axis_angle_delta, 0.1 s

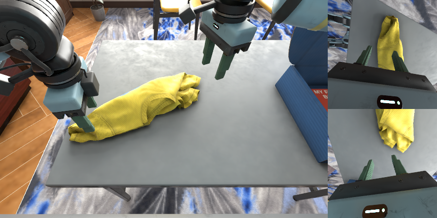R 539 -125 150, 0 -1 -100, 92 39 -1, 51. L 424 172 104, 0 1 -100, 99 17 0, 58. Base. Head 0 54. Camera 218 0 415, 58 0 -81, 0 -100 0

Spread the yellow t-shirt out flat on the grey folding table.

right position: 0.6 1.1 -0.5; rotation: 0.00 0.00 1.00 8.0; gripper: 4.9
left position: -0.3 -2.9 -1.8; rotation: -0.08 0.01 1.00 6.3
base: 0.0 0.0 0.0
